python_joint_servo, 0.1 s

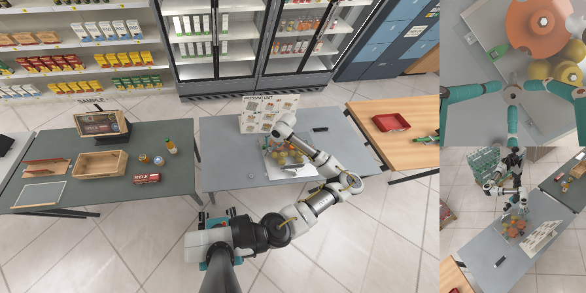R joints 83 75 -77 115 89 -95 -166, 497 -418 118, 0 0 -100, -90 -44 0, 37, tips 0 -25 199, 21 12 199, -21 12 200. Torso joints 368. Base. Camera 66 -19 1015, 48 -6 -87, -12 -99 -1
arm.servo_j([1.442, 1.301, -1.346, 2.004, 1.561, -1.657, -2.900])
arm.gripper.move(0.037)
arm.move_thumb(0.000, -0.025, 0.199)
arm.move_index(0.021, 0.012, 0.199)
arm.move_middle(-0.021, 0.012, 0.200)
torso.move(0.368)
base.move(0.000, 0.000, 0.000)

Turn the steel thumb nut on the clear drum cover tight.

arm.servo_j([1.439, 1.304, -1.346, 2.008, 1.559, -1.652, -2.873])
arm.gripper.move(0.024)
arm.move_thumb(0.000, -0.020, 0.199)
arm.move_index(0.015, 0.009, 0.199)
arm.move_middle(-0.016, 0.010, 0.200)
